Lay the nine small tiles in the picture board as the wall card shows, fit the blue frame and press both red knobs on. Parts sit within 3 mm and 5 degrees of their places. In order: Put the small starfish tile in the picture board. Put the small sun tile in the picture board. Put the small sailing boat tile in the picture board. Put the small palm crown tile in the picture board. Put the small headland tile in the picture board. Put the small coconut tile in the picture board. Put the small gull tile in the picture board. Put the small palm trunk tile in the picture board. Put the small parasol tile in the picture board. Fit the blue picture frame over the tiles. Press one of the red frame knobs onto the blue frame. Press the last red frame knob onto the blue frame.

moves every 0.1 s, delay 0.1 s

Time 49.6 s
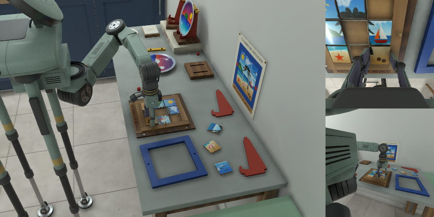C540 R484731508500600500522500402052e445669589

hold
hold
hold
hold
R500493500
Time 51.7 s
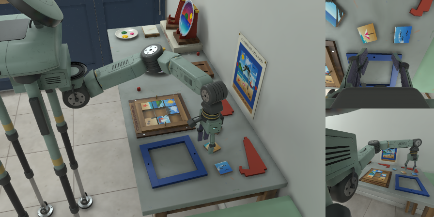C540 R544721454499600500529501404063e491672522

R529516475500499498500e505508457
R519513485
R511509492
R506505498
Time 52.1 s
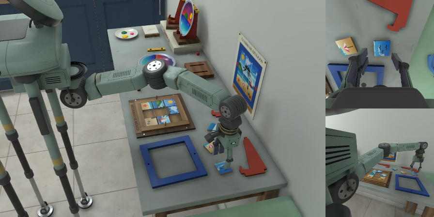C540 R555726445499600500531500405063e492676508

hold
hold
hold
R500508500500499500500
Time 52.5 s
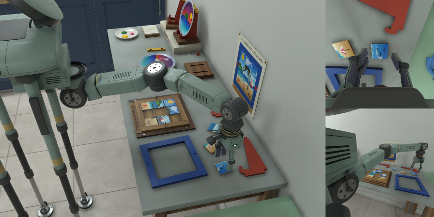C540 R556727444500600500531500405063e492676508

R500515499
R500517500500499500500
R500514500
R500509500
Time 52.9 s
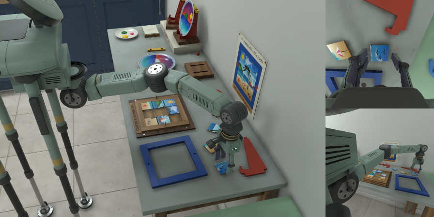C540 R556733444500600500532500405063e493679509

R500505500500500500479
hold
R499501500
hold
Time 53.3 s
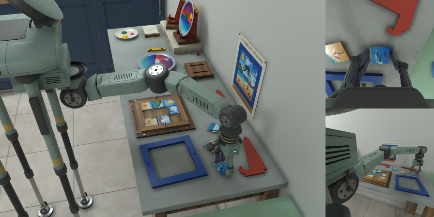C540 R555735444500600500532500405051e493679509

hold
hold
hold
hold
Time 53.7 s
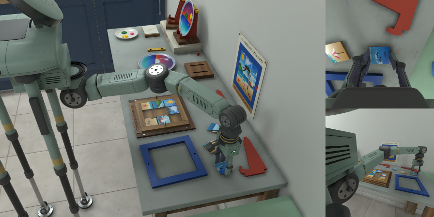C540 R555735444500600500532500405051e493679510

R500488500
R499475502500499500500
R493465511500493500500
R485465523500486500500
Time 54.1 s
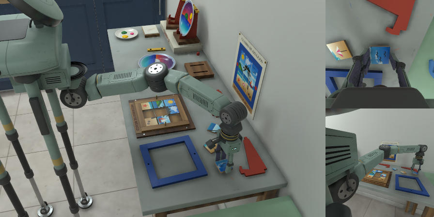C540 R555728445500600500534500406051e492674511

R477474536500479500500
R471486546500473501500
R467493551500469501500
R466496552500469502500e480492561
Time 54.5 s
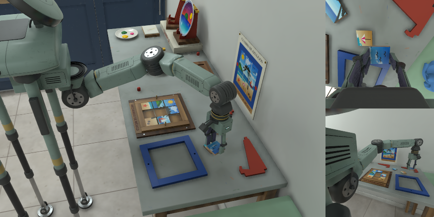C540 R542718465502600500569499428051e486665536

R467497551500469502500e477496556
R468500550500469501500e475501554
R467502551500469501500e473506553
R467504552500469501500
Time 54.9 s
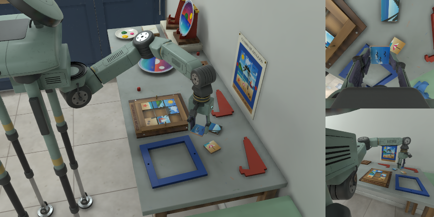C540 R530717484502600500592499461051e475665560

R467508551500469501500
R469512548500470501500e463505542
R473517542500474501500e470518537
R479519533500480501500e475518529
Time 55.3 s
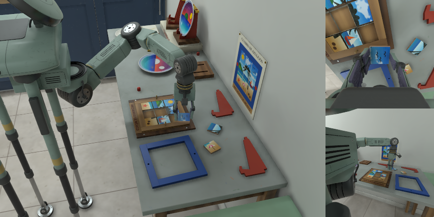C540 R516721505501600500600499505051e460668579

R486517521500487501500
R493512511500493501500
R497507505
hold
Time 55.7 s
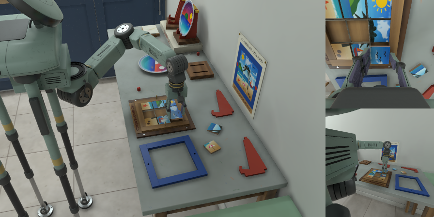C540 R511728514500600500598500522051e455671584

hold
hold
R501503500
R501506500
R500507500
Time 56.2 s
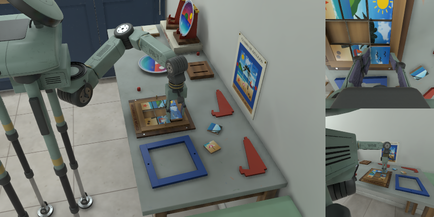C540 R511729514500600500598500522051e455672584

R500506500
R500504500
R500502500500500500512
R500501500
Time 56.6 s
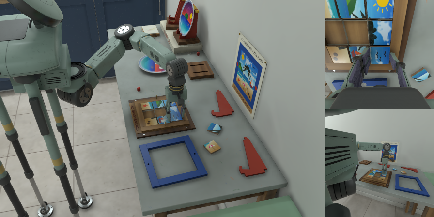C540 R511731514500600500598500522051e455673584

hold
hold
hold
hold
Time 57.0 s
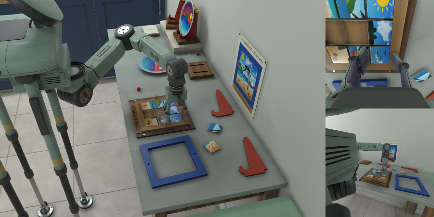C540 R511731514500600500598500522063e455673584

R500493500
R502485499500501500500
R511479496500505500500
R521477493500510500500
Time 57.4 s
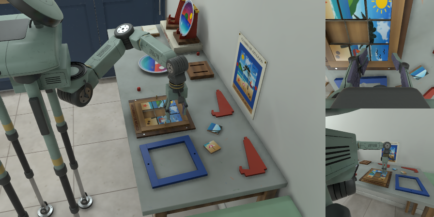C540 R513726513500600500598500519063e456671583

R533482489500516500500
R541491487500520500500
R546497485500522500500
R546500485500522499500
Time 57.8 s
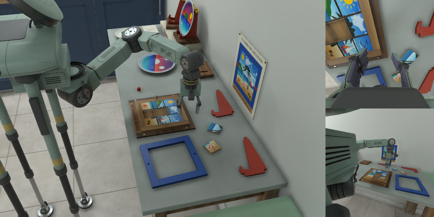C540 R530720507499600500600501490063e468672572

R546503485500522499500
R544508486501521499500
R539512487501518499500
R531515490500514499500
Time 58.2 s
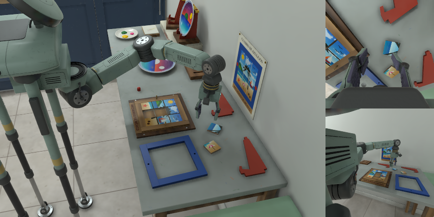C540 R549723501499600500592501461063e480676558

R520513494500510498500
R511509497500505498500
R504504499500502499500
hold
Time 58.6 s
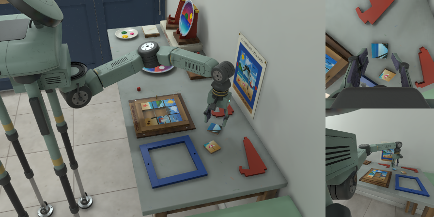C540 R554727499500600500588500452063e483678554

hold
hold
R500508500
R500516500
R500517501
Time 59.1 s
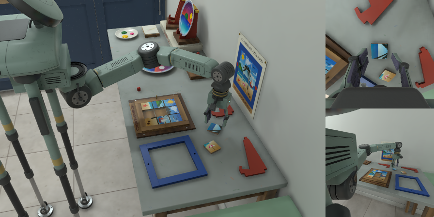C540 R554730499500600500587500452063e483680554

R500513501
R499509500
R499506499500500500479
hold
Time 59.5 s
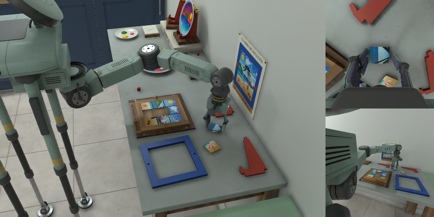C540 R554735499500600500588500452063e483682555

hold
hold
hold
hold
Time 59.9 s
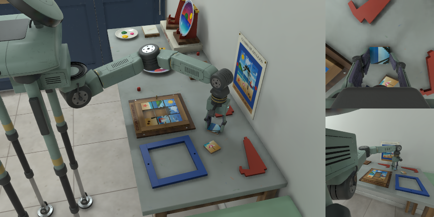C540 R554735499500600500588500452051e483682555

hold
R499488500
R497476501
R488467505500496500500
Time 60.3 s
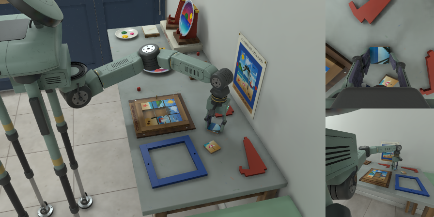C540 R554731499500600500588500452051e483679555

R477465510500492500500
R464474515500487500500
R454486519500483501500
R449494521499482501500
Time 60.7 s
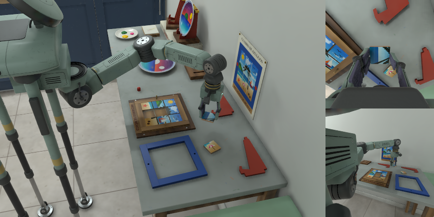C540 R542719504501600500594499465051e473672567

R448497522499482501500
R447499522500482502500
R447502522500482502500
R447507521500481501500
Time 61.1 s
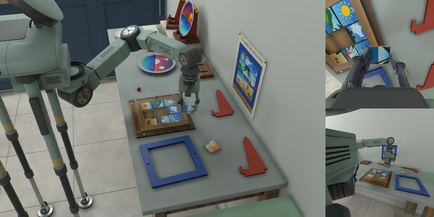C540 R519718514501600500600499492051e456669582

R450511520500482501500
R458516517500485502500
R466520514499488501500
R479518509499493501500
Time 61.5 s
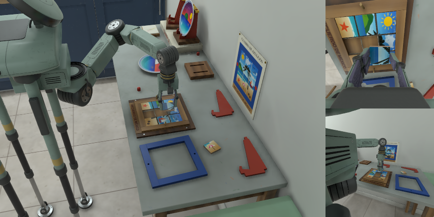C540 R499723522501600500599499517051e440670592

R489513504500496501500
R496506501
hold
hold
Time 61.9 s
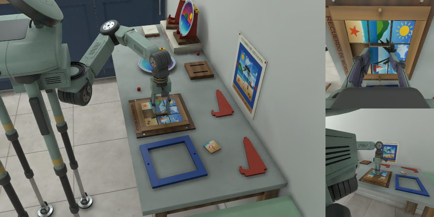C540 R495728524500600500598500522051e437671594

hold
R500503501
R500506501
R500507500
R500506500
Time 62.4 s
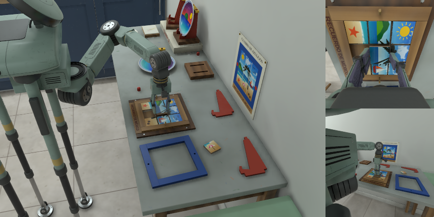C540 R495730524500600500598500522051e437672594

R500504500
R500503500500500500512
hold
hold
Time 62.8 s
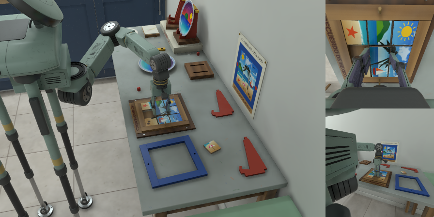C540 R495731524500600500598500522054e438673594

hold
hold
hold
R500492500
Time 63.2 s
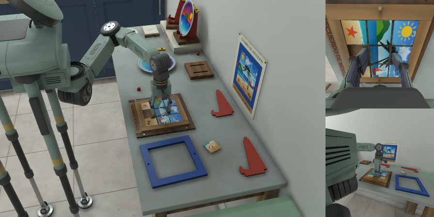C540 R495731524500600500598500522063e438673594

R502484498
R509479491500498500500
R517477483500497500500
R527482473500495500500
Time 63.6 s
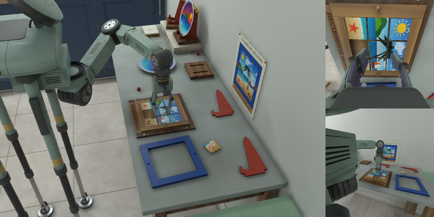C540 R500722519500600500597500525063e442668591

R536488465500494500500
R539494463500493500500
R539496462500493499500e544503468
R539497461500493499500e545512466
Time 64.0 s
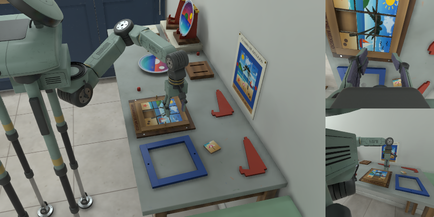C540 R517719502500600500594500535063e461665576

R539500461500493499500e540509463
R539503462500493499500
R539504462500493499500
R540507462500493499500
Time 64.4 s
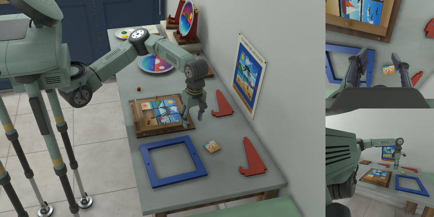C540 R532719488499600500590501544063e477668558

R538511464500494499500
R532514469499494499500
R525516476499495499500
R516513486
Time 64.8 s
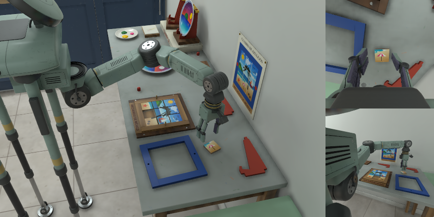C540 R545725474499600500586501551063e487672542

R509510492500499498500
R504505497
hold
R500501500500500500500
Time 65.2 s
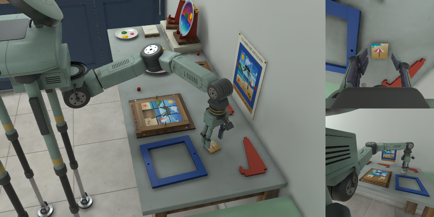C540 R548727472500600500585500552063e488673539

hold
R500502500
R500508500
R500515500
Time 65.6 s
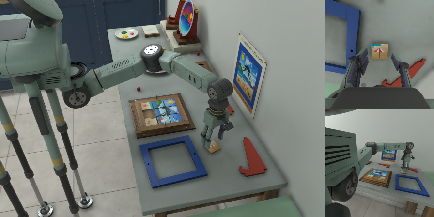C540 R548729472500600500585500552063e488674539

R500516500
R500512500
R500508500
R500506500500500500479
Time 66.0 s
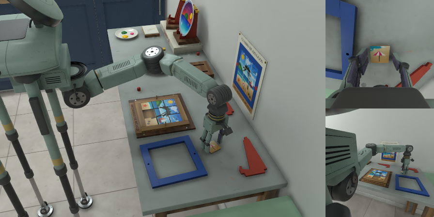C540 R548734472500600500585500552063e489677540

R500503501
hold
hold
hold
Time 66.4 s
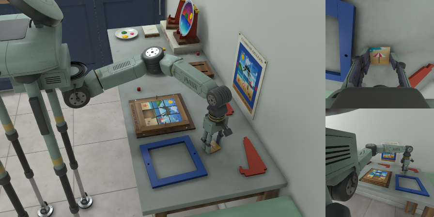C540 R548735472500600500585500552051e489677540

hold
hold
R499488501
R498476502500502500500
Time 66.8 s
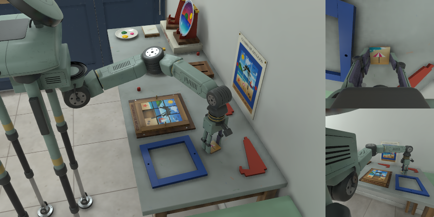C540 R548732472500600500586500552051e488676540

R491467507500508500500
R481466513500515500500
R470475522500523500500
R462486528500531501500
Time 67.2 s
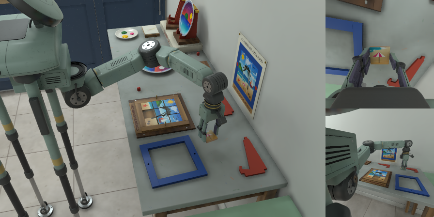C540 R540720478501600500595499532051e483669548

R459494530500534501500
R458496531501534501500
R458497531501534501500
R457498531500535501500
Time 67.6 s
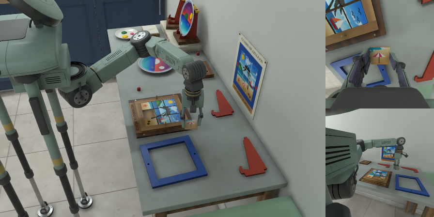C540 R522718491502600500598498481051e473670567

R457500531500535502500
R457501532501535502500
R458503531501535501500e464504533
R457505531500535501500e461505532
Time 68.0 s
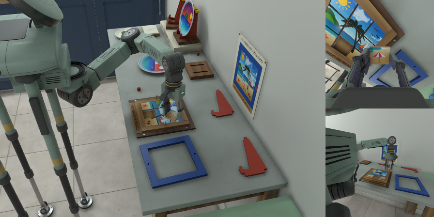C540 R503718505501600500575499434051e459674582

R458508531500535501500e458506530
R461512529500533501500e457507527
R466516525501528501500e464514522
R472518520501523501500e469512517
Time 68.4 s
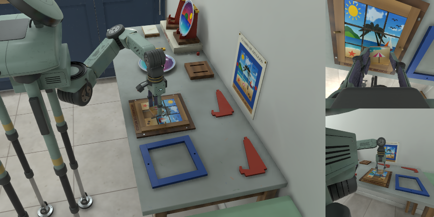C540 R486723518501600500535499406051e441678594

R483516512500514501500e478505510
R491512506500507501500e486499505
R497507502500503501500e495497501
hold
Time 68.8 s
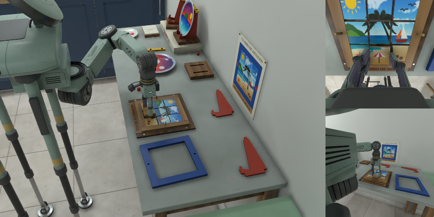C540 R481728521500600500522500402051e434679597

hold
hold
R500502500
R500505500
R500506501
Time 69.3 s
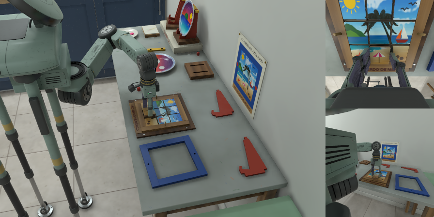C540 R481729521500600500522500402051e434680597

R499506500
R499504500
R500502500500500500512
hold
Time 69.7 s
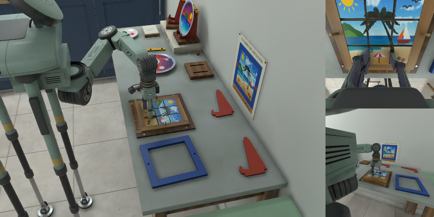C540 R481731521500600500522500402051e434681598

hold
hold
hold
hold
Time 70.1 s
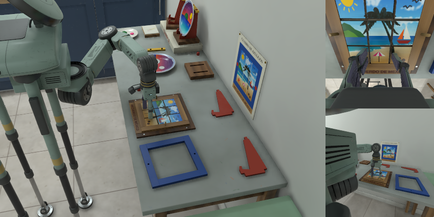C540 R481731521500600500522500402063e434681598

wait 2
R500493499
R501485497
R504478488
R509477476500500500483
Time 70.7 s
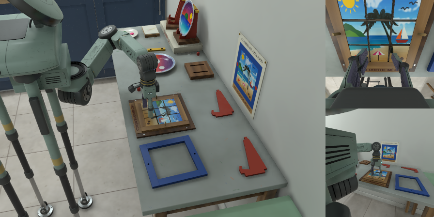C540 R482727520500600500522500402063e436677596

R515483460500499500500
R518490449
R519494445500499500500
R520495444
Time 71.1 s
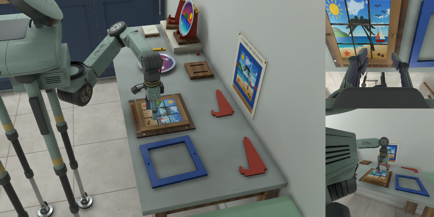C540 R488720502500600500523500403063e456668582

R521496443499499499500
R520498443499498499500e544501453
R520500445e541508452
R520502445
